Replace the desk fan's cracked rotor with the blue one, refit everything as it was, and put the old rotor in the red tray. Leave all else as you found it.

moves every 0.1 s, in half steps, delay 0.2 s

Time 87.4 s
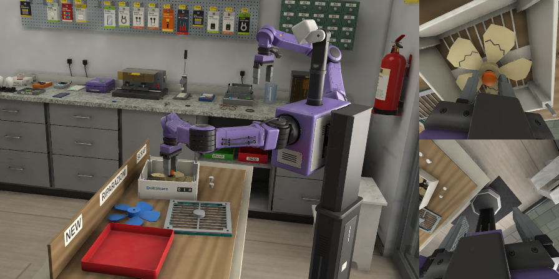C517 R564585750500600500566500575094e649554765 L464674672500600500567500574041e501608597

L504500500498624499500
L504500500500624500500
L504500500500624500500e496514503
L504500502500624500500
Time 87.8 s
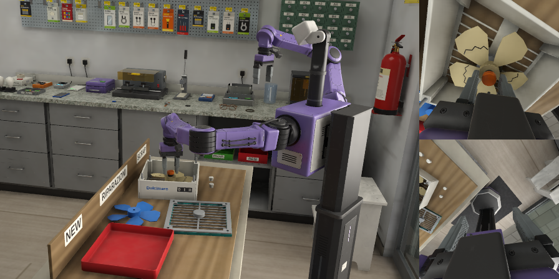C517 R564585750500600500566500575094e649555765 L464674672500600500600500506041e501609597

L504502500499624502500
L504500500499624502500
Re466490488 L504500500500624500500e498514504
L504500502500624500500
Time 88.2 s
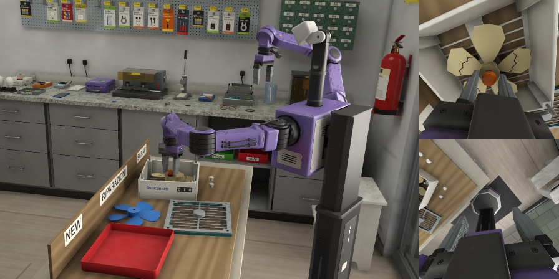C517 R564585750500600500566500575094e649555765 L464674673500600500575500433041e501610597

L504502500500624500500
L504500500499624502500
L504500500500624500500
L504500502500626500500e499514506
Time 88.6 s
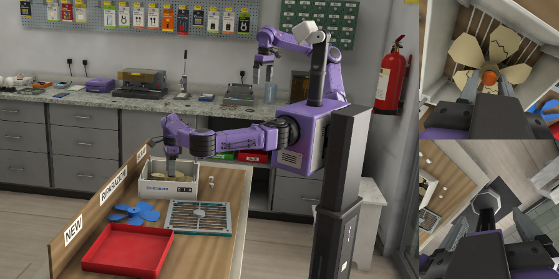C517 R564585750500600500566500575094e649555765 L464674673500600500506500400041e501612597

L504500502500626500500
L504500500500602500500
L503500499499558502500
hold
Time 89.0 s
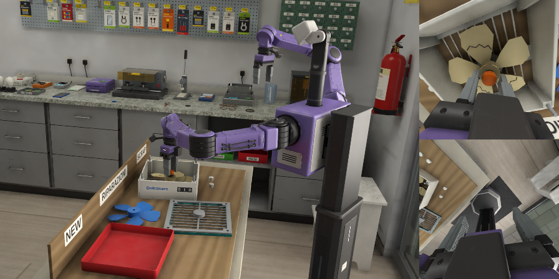C517 R564585750500600500566500575094e649554765 L464674673500600500433500425041e501613597

L504500500500504500500
L504500500500500500460
hold
hold
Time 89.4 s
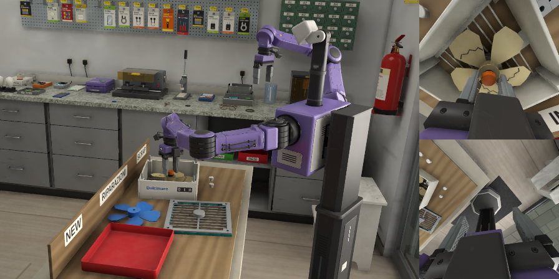C517 R564585750500600500566500575094e649555765 L464674673500600500422500438041e501613596

hold
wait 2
L504500502500456500500
L504500502500412500500
L504498502500382500500e497498505
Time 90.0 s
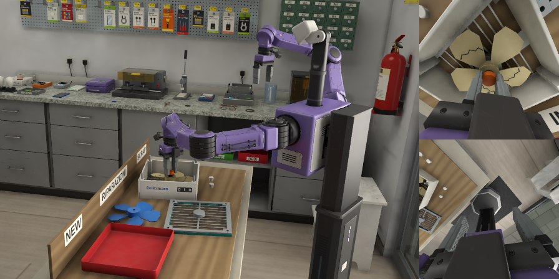C517 R564585750500600500566500575094e649554765 L464674672500600500423500436028e501613596

L504498502500376500500
L504498502500374500500
L504498502500374500500e500498504
L504498502502374501500
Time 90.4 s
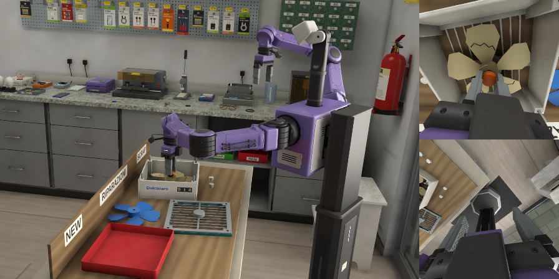C517 R564585750500600500566500575094e649555765 L464674672500600500483500401028e501611597

L504498502502374501500
L504498502502374501500
L504498502502374501500e497498501
L504496502502374501500
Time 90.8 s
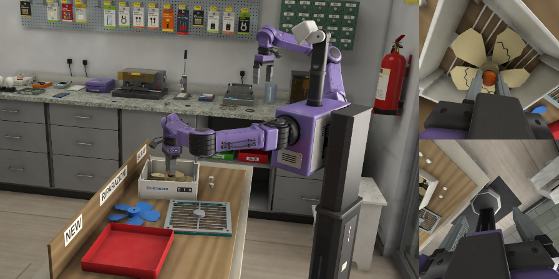C517 R564585750500600500566500575094e649555765 L464674673500600500559500419028e501610597

L504496500502374501500
L504496500501372503500e496502503
L504496500499374502500
L504496502499374502500
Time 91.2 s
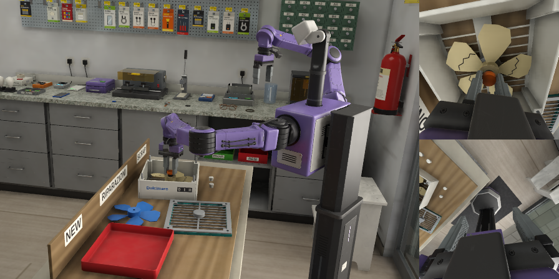C517 R564585750500600500566500575094e649554765 L464674673500600500599500485028e501609597

L504496502500374500500
L504496502500374500500
L504496502499374502500e498498504
L504496500499374502500
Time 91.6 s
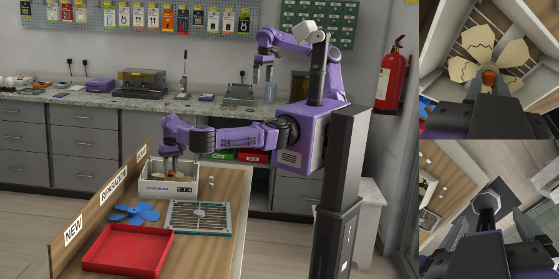C517 R564585750500600500566500575094e649554765 L464674673500600500580500561028e501608597

L504496500502374501500
L504496500500374500500
L504496500499374502500e498498504
L504496502499374502500
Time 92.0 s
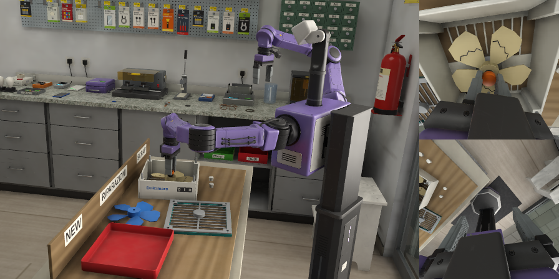C517 R564585750500600500566500575094e649554765 L464674672500600500512500599028e501606597

L504496502500380500500
L504496502500418500500
L504498500500460500500
L504500500
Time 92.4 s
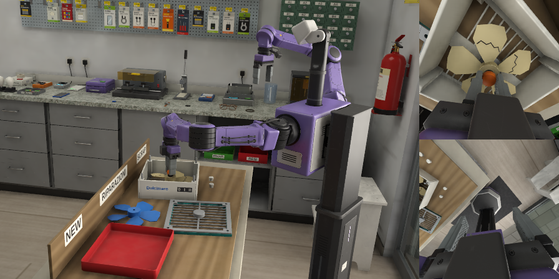C517 R564585750500600500566500575094e649554765 L464674673500600500440500580028e501605598

hold
hold
hold
hold
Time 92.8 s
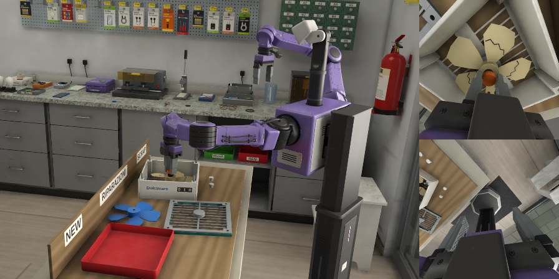C517 R564585750500600500566500575094e649554765 L464673673500600500433500574028e501605597

hold
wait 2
L505482498
L506466501
L510454511500504500500
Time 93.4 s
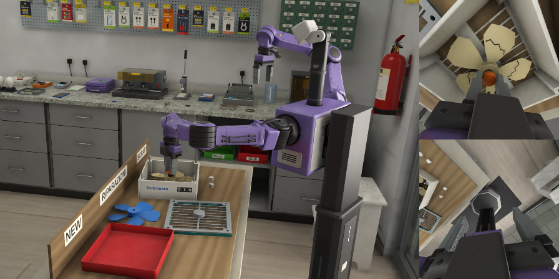C517 R564585750500600500566500575094e649554765 L464673672500600500433500574028e501605597

L515458525500510500500
L524472547500520500500
L533486571500530500500e481498553
L538496587499538502500e479500567
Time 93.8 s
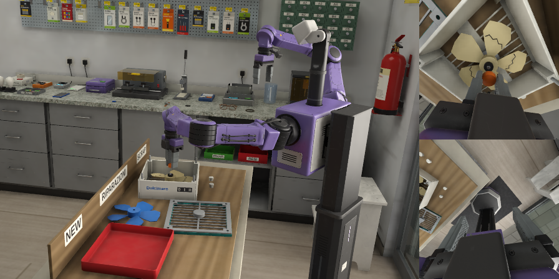C517 R564585750500600500566500575094e649554765 L466666676500600500437500578028e501602599

L542498593499542502500e480502575
L543500596500542500500e483502576
L545502595500542500500
L545508595500542500500
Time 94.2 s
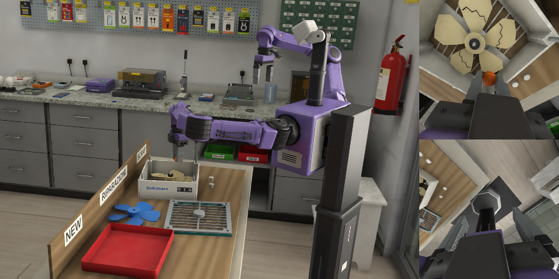C517 R564585750500600500566500575094e649554765 L472665693500600499459500591028e497601613

L543516596502542501500
L543534596502542501500e498528579
L541554591502540501500
L533578574502532501500
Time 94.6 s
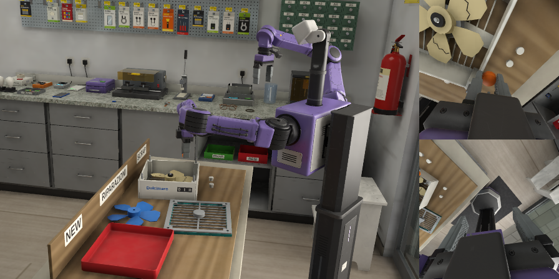C517 R564585750500600500566500575094e649554765 L480668710500600499484500599028e496601629

L525594554502524501500
Re466492488 L515592529500514500500e503556530
L509578513
L504554502
